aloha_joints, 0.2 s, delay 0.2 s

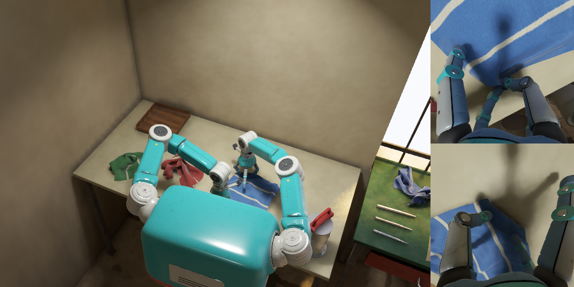R joints 101 9 -99 48 -70 73 -46, 540 22 26, 0 -1 -100, 20 -98 1, 48, tips 0 -31 123, 96 0 108, 0 31 123, -95 0 110. L joints 88 37 -84 124 -97 80 13, 319 72 35, 0 -1 -100, -2 -100 1, 0, tips 0 7 121, 76 0 122, 0 -4 119, -75 0 122. Torso joints 334. Base. Camera -667 -269 1460, 66 24 -71, 35 -94 0
[1.537, 0.650, -1.458, 2.156, -1.686, 1.392, 0.235, 0.00, 0.000, 0.007, 0.121, 0.076, 0.000, 0.122, 0.000, -0.004, 0.119, -0.075, 0.000, 0.122, 1.755, 0.150, -1.722, 0.838, -1.218, 1.280, -0.797, 0.38, 0.000, -0.031, 0.123, 0.096, 0.000, 0.108, 0.000, 0.031, 0.123, -0.095, 0.000, 0.110, 0.334, 0.000, 0.000, 0.000]

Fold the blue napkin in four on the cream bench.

[1.537, 0.650, -1.458, 2.156, -1.686, 1.392, 0.235, 0.00, 0.000, -0.009, 0.109, 0.076, 0.000, 0.122, 0.000, 0.017, 0.102, -0.076, 0.000, 0.122, 1.744, 0.144, -1.726, 0.834, -1.224, 1.270, -0.796, 0.38, 0.000, -0.031, 0.123, 0.096, 0.000, 0.108, 0.000, 0.031, 0.123, -0.097, 0.000, 0.108, 0.334, 0.000, 0.000, 0.000]
